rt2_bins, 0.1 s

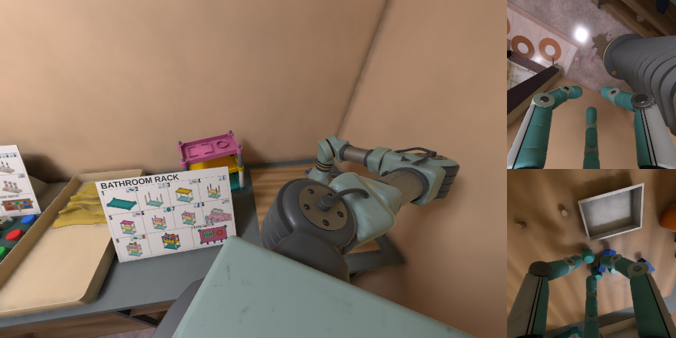R 7 -636 63, 0 14 -99, 24 96 14, 32, tips 0 -25 146, 20 12 147, -21 12 146. L 299 324 361, 0 0 -100, 0 -100 0, 34, tips 0 25 146, 21 -12 147, -21 -13 147. Base. Head -67 43. Camera 54 -77 680, 29 -68 -68, -92 -39 0

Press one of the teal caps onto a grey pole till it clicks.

0 128 127 124 128 128 128 196 128 128 128 128 128 128 128 128 128 128 128 128 128 128 128 194 128 128 128 128 128 128 128 128 128 128 128 128 128 128
